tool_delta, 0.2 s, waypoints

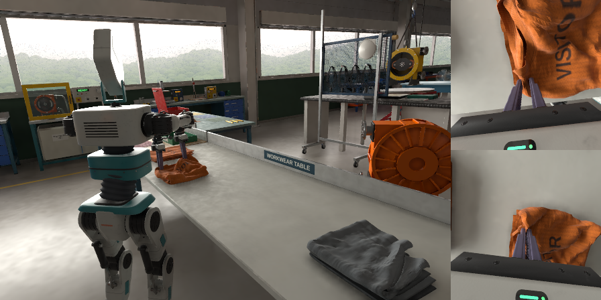R -311 533 1904, 9 99 5, 54 -1 -84, 3. L -464 573 1819, -1 100 0, 53 0 -85, 20. Base. Camera 1417, -1 25 97, 100 5 0

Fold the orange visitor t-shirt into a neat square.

R500500500500500500497 L500500500500500500514 B500500500
